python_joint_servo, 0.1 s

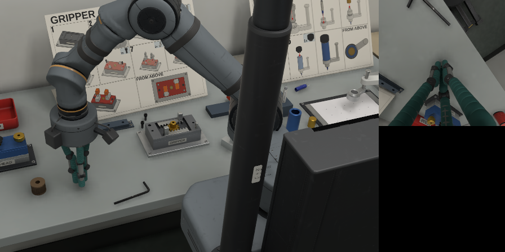R joints 0 -63 39 101 -12 46 -39, 388 343 29, 0 0 -100, -100 -1 0, 6. Torso joints 705. Base. Camera -575 488 951, 72 -31 -62, -36 -93 5
arm.servo_j([-0.006, -1.101, 0.687, 1.770, -0.209, 0.801, -0.683])
arm.gripper.move(0.006)
torso.move(0.705)
base.move(0.000, 0.000, 0.000)

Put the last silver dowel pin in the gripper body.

arm.servo_j([0.036, -1.085, 0.614, 1.801, -0.221, 0.849, -0.753])
arm.gripper.move(0.000)
